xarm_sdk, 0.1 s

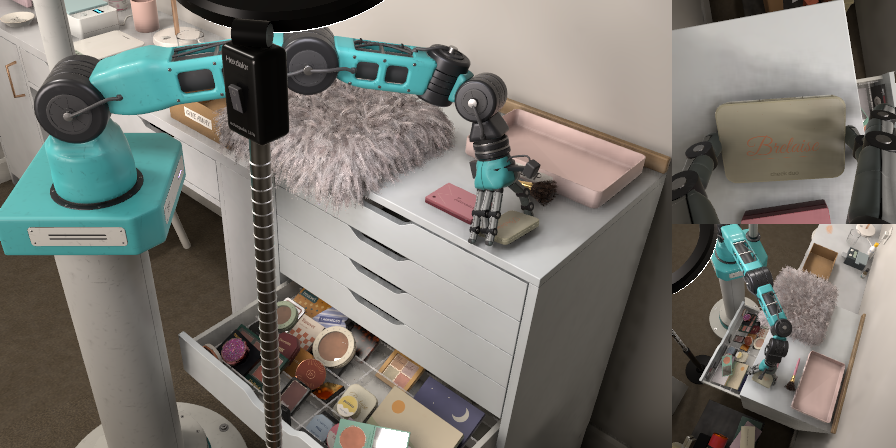R 750 -85 469, 26 -33 -91, -78 -63 0, 92, tips 0 -55 121, 19 72 119, 0 51 123, -19 72 119. Camera 442 -1106 1193, 1 82 -58, 100 -1 0
arm.set_servo_cartesian([750.1, -85.1, 469.4, 179.8, -24.7, -50.9])
arm.set_gripper_position(736)
arm.move_thumb(0.0, -55.3, 121.3)
arm.move_index(19.3, 71.8, 119.5)
arm.move_middle(0.0, 51.1, 123.5)
arm.move_ring(-19.3, 71.8, 119.5)

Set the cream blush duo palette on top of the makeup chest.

arm.set_servo_cartesian([750.4, -85.6, 466.8, 179.8, -24.8, -50.9])
arm.set_gripper_position(613)
arm.move_thumb(0.0, -48.1, 122.7)
arm.move_index(19.3, 75.3, 117.4)
arm.move_middle(0.0, 41.2, 124.7)
arm.move_ring(-19.3, 75.3, 117.4)
